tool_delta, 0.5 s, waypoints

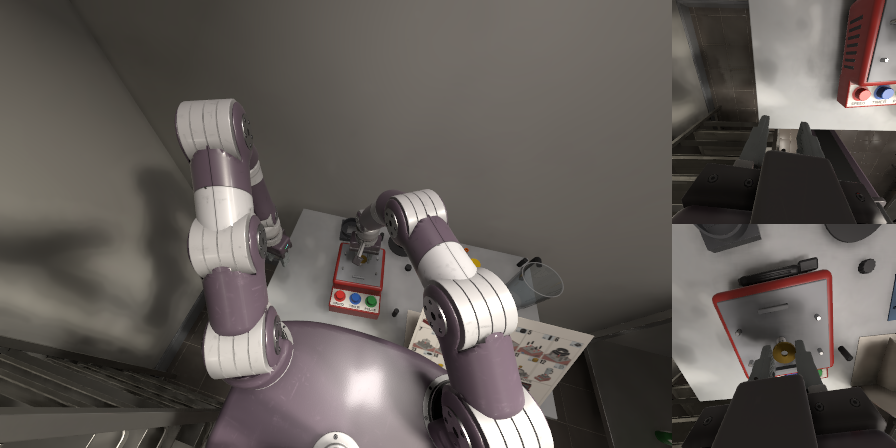R 96 796 433, 0 100 0, 98 0 -19, 31. L -179 714 384, 0 100 0, 91 0 -43, 39. Base. Camera 965, 0 81 59, 100 0 0

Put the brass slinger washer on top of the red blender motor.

R499494513501500498469 L501501500 B500500500
